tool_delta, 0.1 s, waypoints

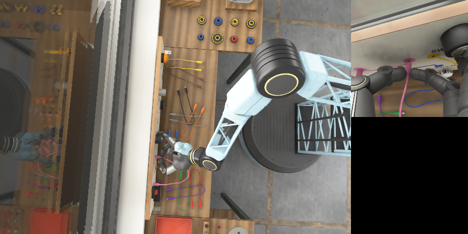R -55 1291 -61, -74 67 -3, 20 26 95, 4, tips 0 -17 159, 30 94 177, 0 10 161, -30 94 176. Base. Camera 1467, 1 100 9, 100 -1 0

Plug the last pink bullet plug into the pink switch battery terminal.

R499500501500518495496t500510494i500500500m500484489r500500500 B500500500
